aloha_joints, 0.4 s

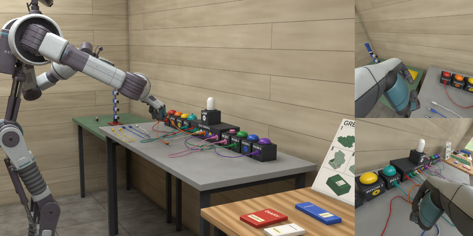R joints 74 22 -83 93 29 -103 138, 726 -24 83, 22 14 -97, 40 -92 -4, 0, tips 24 49 132, 28 63 135, 9 56 79. L joints 22 49 1 135 33 -91 79, 586 343 303, 31 -35 -89, -76 -65 -1, 10, tips 25 -37 133, 26 -80 135, 9 -55 93. Torso joints 539. Base. Camera -360 -2345 553, 45 87 -17, 89 -46 -1
[0.392, 0.851, 0.013, 2.352, 0.570, -1.591, 1.371, 0.08, 0.025, -0.037, 0.133, 0.026, -0.080, 0.135, 0.009, -0.055, 0.093, 1.296, 0.385, -1.440, 1.621, 0.506, -1.805, 2.409, 0.00, 0.024, 0.049, 0.132, 0.028, 0.063, 0.135, 0.009, 0.056, 0.079, 0.539, 0.000, 0.000, 0.000]

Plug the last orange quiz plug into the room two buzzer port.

[0.389, 0.850, 0.013, 2.352, 0.570, -1.589, 1.370, 0.08, 0.024, -0.037, 0.134, 0.026, -0.080, 0.135, 0.009, -0.055, 0.092, 1.264, 0.327, -1.467, 1.532, 0.471, -1.753, 2.428, 0.00, 0.027, 0.063, 0.125, 0.032, 0.049, 0.126, 0.009, 0.056, 0.079, 0.540, 0.000, 0.000, 0.000]
